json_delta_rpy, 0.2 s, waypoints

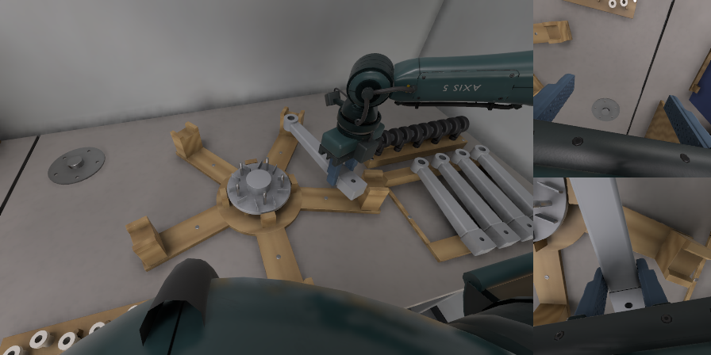R 403 -261 132, -1 0 -100, 30 -95 0, 35. L 386 388 424, 0 0 -100, 0 100 0, 110. Base. Head -15 49. Camera 105 -20 526, 63 -17 -76, -26 -97 0

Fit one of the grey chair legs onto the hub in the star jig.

{"right": {"position": {"x": 36.4, "y": 51.1, "z": 1.1}, "rotation": {"roll": 0.4, "pitch": -0.7, "yaw": 4.5}, "grip": 0.21}, "left": {"position": {"x": -0.1, "y": 0.1, "z": -0.2}}, "base": {"forward": -0.2, "left": 0.0, "turn_left": 0.0}, "head": {"pan": 0.2, "tilt": -0.1}}
